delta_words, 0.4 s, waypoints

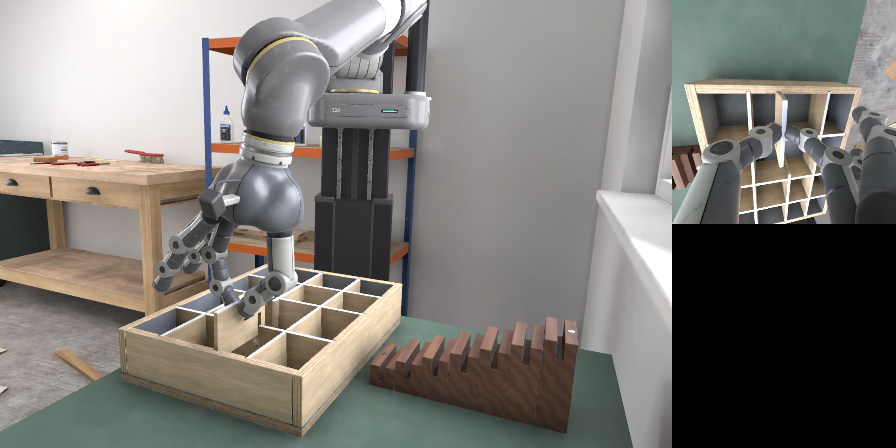R -115 209 574, -20 98 9, -89 -22 41, 0, tips 0 -14 175, 30 95 176, 0 8 177, -30 105 172. Camera 332, 0 19 98, 100 -3 0

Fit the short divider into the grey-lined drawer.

R down 28 tipaway 0t500526487i500500500m500463476r500500500
